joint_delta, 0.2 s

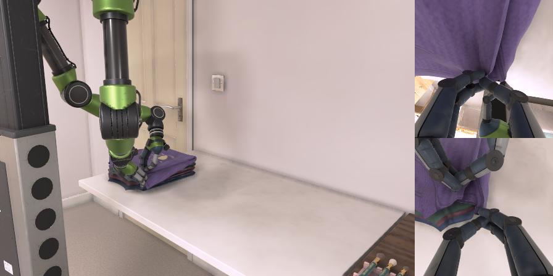R joints -48 -21 87 -4 -19 124, 364 -29 56, 66 -13 -74, -1 -99 16, 0, tips 0 1 142, 12 -1 146, -12 0 145. L joints -24 17 59 36 -89 105, 421 6 87, -34 20 -92, -24 -96 -12, 0, tips 0 0 140, 12 -8 145, -12 -3 143. Torso joints 806. Base. Camera -617 -993 590, 81 53 -25, 55 -83 1

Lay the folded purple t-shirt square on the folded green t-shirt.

R496493509505488487500t500522485i500481489m500480488 L505492524506491505500t500485491i500517492m500512494 B500500500
